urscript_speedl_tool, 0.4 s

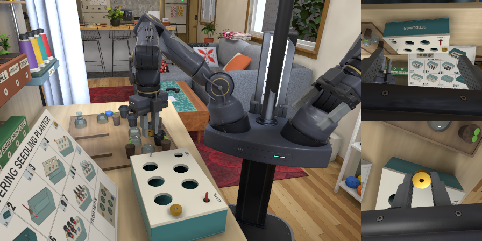R -88 359 715, 0 100 0, 74 0 68, 25. L 319 240 586, -68 74 -6, 8 0 -100, 110. Base. Camera 1364, 1 41 91, 100 -2 0

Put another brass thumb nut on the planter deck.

speedl(in_tool([-0.079, -0.058, -0.007, 0.01, -0.02, -0.65]), a=5) # right
rq_move(219) # right
speedl(in_tool([0.000, 0.000, 0.000, 0.00, 0.00, 0.00]), a=5) # left
rq_move(0) # left
set_base([0.000, 0.000, 0.000])
